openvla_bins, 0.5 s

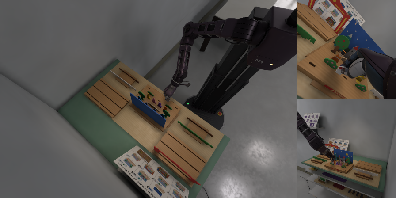R 139 -2 1101, -11 54 84, -62 62 -48, 0, tips 12 32 104, 20 43 106, 5 45 105, -8 36 47, -18 35 43. Base. Camera 1953, 0 -43 -90

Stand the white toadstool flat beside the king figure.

95 125 147 125 127 129 1 128 128 128 128 128 128 128 128 128 128 128 128 128 128 128 128 128 128
